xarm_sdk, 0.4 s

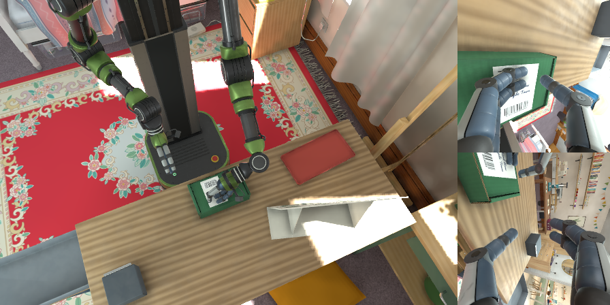R 449 -147 1037, 94 0 -35, 35 0 94, 50, tips 0 -34 145, 12 33 147, -12 33 147. L 593 -32 951, 8 -57 -82, -1 -82 57, 20, tips 0 19 146, 12 -18 147, -12 -19 147. Base. Camera 961 -149 2198, -38 18 -91, 40 92 1
right.set_servo_cartesian([448.6, -147.4, 1036.7, 110.2, 0.2, 89.8])
right.set_gripper_position(338)
right.move_thumb(0.0, -34.4, 145.3)
right.move_index(11.5, 33.1, 146.8)
right.move_middle(-11.5, 32.7, 146.8)
left.set_servo_cartesian([592.7, -32.4, 951.0, 145.2, -4.1, 2.5])
left.set_gripper_position(135)
left.move_thumb(0.0, 18.6, 145.6)
left.move_index(11.5, -17.9, 146.6)
left.move_middle(-11.5, -19.2, 147.1)
base.move(0.0, 0.0, 0.0)

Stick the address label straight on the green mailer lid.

right.set_servo_cartesian([449.6, -147.4, 1036.2, 110.2, 0.2, 89.8])
right.set_gripper_position(339)
right.move_thumb(0.0, -34.4, 145.2)
right.move_index(11.5, 33.2, 146.7)
right.move_middle(-11.5, 32.8, 146.8)
left.set_servo_cartesian([568.0, 3.9, 983.9, 149.7, -11.4, 2.9])
left.set_gripper_position(420)
left.move_thumb(0.0, 36.4, 145.6)
left.move_index(11.5, -35.7, 146.7)
left.move_middle(-11.5, -47.1, 146.9)
base.move(0.2, 0.0, 0.0)
